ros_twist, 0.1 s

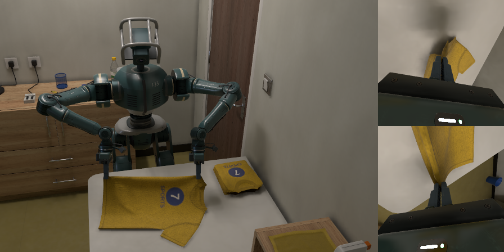R 437 -235 913, 39 -9 -92, 90 -19 40, 5. L 524 198 910, 38 -6 -92, 90 -18 39, 4. Base. Camera 1935 -244 2077, -83 23 -51, 24 97 3

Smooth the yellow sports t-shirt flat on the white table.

right_twist: {linear: {x: -0.064, y: 0.010, z: -0.057}, angular: {x: -0.02, y: -0.05, z: 0.00}}
right_gripper: {position: 0.007}
left_twist: {linear: {x: -0.061, y: 0.009, z: -0.058}, angular: {x: -0.02, y: -0.11, z: 0.00}}
left_gripper: {position: 0.000}
cmd_vel: {linear: {x: 0.000, y: 0.000}, angular: {z: 0.00}}
